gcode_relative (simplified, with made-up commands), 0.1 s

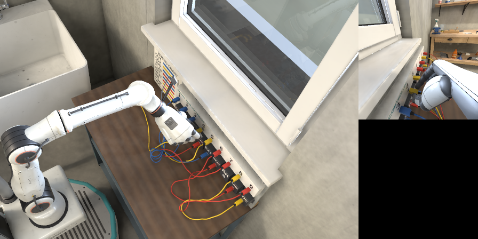R 701 -169 193, 59 -3 -80, -6 -100 0, 6, tips 23 47 176, 22 84 177, 10 64 90, -15 61 79, -31 60 72. Base. Camera 226 -631 1248, 35 43 -83, 83 -56 7

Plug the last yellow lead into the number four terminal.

G91 G1 X-4.1 Y0.1 Z-1.1 A-0.3 B-0.8 C0.2 S8.3
M100 (middle) -0.5 0.4 3.2
M100 (ring) 0.5 -0.9 2.3
M100 (little) -0.4 -0.9 2.2
